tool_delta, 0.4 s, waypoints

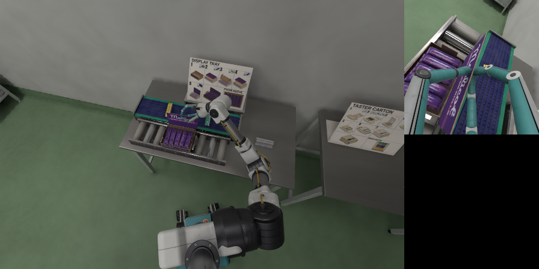R -121 921 609, -76 63 17, 22 0 98, 0, tips 0 -7 198, 4 2 199, -4 2 199. Base. Head -10 62. Camera 1111, 0 89 47, 100 0 0

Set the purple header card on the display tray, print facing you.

R502497529500500500516t500514495i480489490m520488490 B500500500 E500500
